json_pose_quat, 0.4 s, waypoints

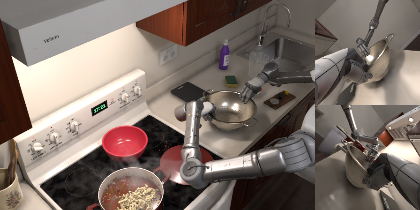R 562 -270 93, 18 48 -86, 7 87 50, 0, tips 17 42 133, 25 55 135, 6 55 135, -11 56 131. L 607 -21 93, 3 -49 -87, 21 85 -48, 0, tips 17 -43 133, 26 -55 136, 5 -55 136, -11 -58 131. Base. Camera -188 1194 1248, 56 -57 -60, -72 -69 -1
{"right": {"position": [0.562, -0.270, 0.093], "rotation": [0.077, 0.059, 0.963, 0.253], "gripper": 0.000, "thumb": [0.017, 0.042, 0.133], "index": [0.025, 0.055, 0.135], "middle": [0.006, 0.055, 0.135], "ring": [-0.011, 0.056, 0.131]}, "left": {"position": [0.607, -0.021, 0.093], "rotation": [0.039, 0.098, 0.962, -0.252], "gripper": 0.000, "thumb": [0.017, -0.043, 0.133], "index": [0.026, -0.055, 0.136], "middle": [0.005, -0.055, 0.136], "ring": [-0.011, -0.058, 0.131]}, "base": [0.000, 0.000, 0.000]}

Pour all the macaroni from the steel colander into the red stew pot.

{"right": {"position": [0.562, -0.271, 0.090], "rotation": [0.078, 0.061, 0.962, 0.253], "thumb": [0.014, 0.083, 0.110], "index": [0.019, 0.032, 0.122], "middle": [0.005, 0.040, 0.126], "ring": [-0.011, 0.045, 0.125]}, "left": {"position": [0.606, -0.020, 0.090], "rotation": [0.040, 0.097, 0.962, -0.254], "thumb": [0.024, -0.089, 0.104], "index": [0.017, -0.027, 0.121], "middle": [0.006, -0.039, 0.127], "ring": [-0.011, -0.052, 0.129]}}
